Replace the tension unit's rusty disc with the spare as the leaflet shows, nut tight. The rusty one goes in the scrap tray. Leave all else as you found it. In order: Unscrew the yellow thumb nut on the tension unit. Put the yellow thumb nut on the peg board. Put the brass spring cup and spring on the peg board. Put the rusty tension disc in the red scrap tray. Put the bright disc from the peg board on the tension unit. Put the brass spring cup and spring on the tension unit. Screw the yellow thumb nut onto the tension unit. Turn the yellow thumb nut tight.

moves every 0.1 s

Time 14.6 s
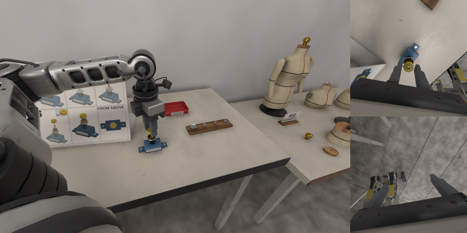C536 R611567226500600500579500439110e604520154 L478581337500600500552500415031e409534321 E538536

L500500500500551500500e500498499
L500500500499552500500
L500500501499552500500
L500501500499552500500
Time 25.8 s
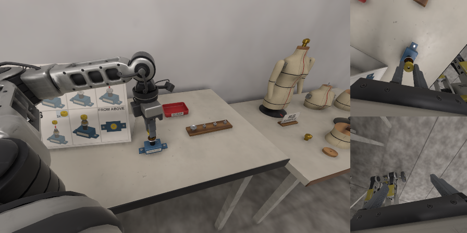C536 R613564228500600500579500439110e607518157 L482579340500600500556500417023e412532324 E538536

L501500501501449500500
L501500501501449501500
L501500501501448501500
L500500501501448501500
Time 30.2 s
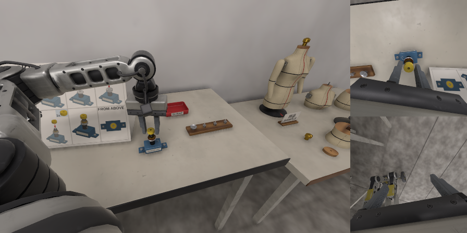C536 R613564228500600500579500439110e607517157 L482578340500600500401500515031e412531324 E538536

L500499500500552500500
L500500500500551500500
L500500500500551500500
L500500500500540501500
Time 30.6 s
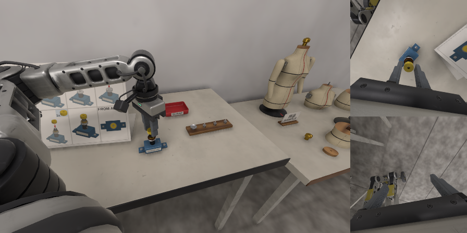C536 R613563228500600500579500439110e607517157 L482578340500600500439500579031e412531324 E538536

L500501500500519501500
hold
L500500500
L500499500500500500468
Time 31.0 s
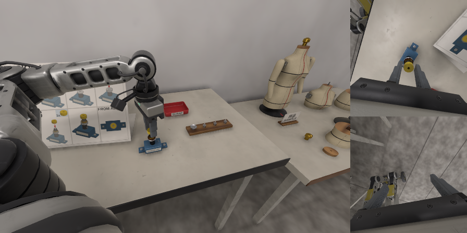C536 R613563228500600500579500439110e607517157 L482578340499600500447499585030e412531324 E538536

hold
L500500500
hold
L500500500500488500500
L500500500500467500500
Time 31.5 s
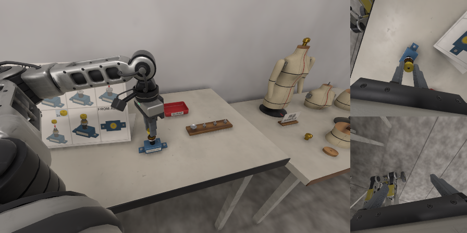C536 R613563228500600500579500439110e607517157 L482578340499600500441499581023e412531324 E538536

L500500500500453500500
L500500500501449500500
L500500500501449500500
L500500500501449500500e499497499
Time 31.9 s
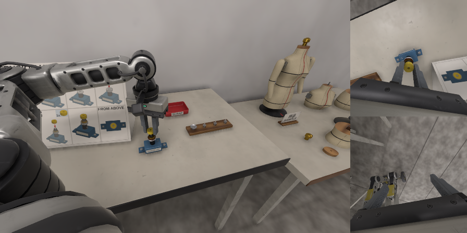C536 R613563228500600500579500439110e607517157 L482578340500600500402500520023e412532324 E538536

L500500500501448500500
L500500500501448500500
L500500500501449500500
L500500500501449500500
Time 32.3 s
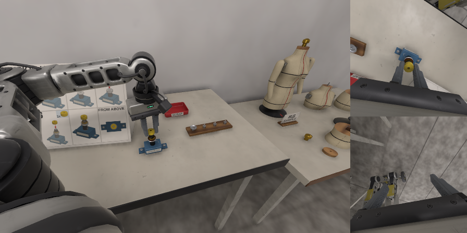C536 R613564228500600500579500439110e607518157 L482579340500600500417500445023e412532324 E538536

L501500500501448500500
L501500500501448500500
L501500500501449500500
L501500500501449500500
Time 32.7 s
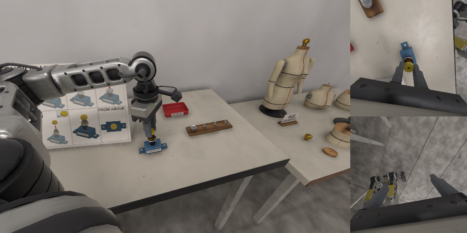C536 R613564228500600500579500439110e607518157 L482579340499600500480500402023e412532324 E538536

L501500500501449500500
Re499500500 L501500500501448500500e499496499
L501500500501448500500
L501500501501449500500
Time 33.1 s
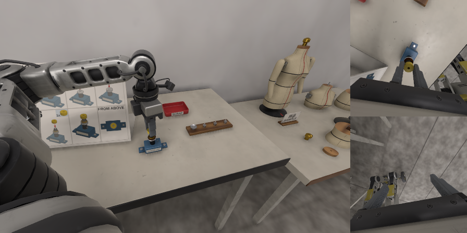C536 R613563228500600500579500439110e607517157 L482578340500600499556499417023e412531324 E538536

L501500501502449500500
L501500501502448500500
L501500501501448500500
L500500501501448500500
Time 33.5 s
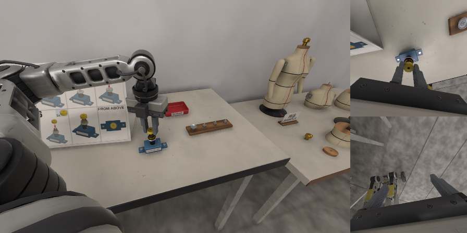C536 R613563228500600500579500439110e607517157 L482578340500600499598500480023e412531324 E538536

L500500501501448501500
L500500501501449501500
L500500501501449501500
L500500501501448501500
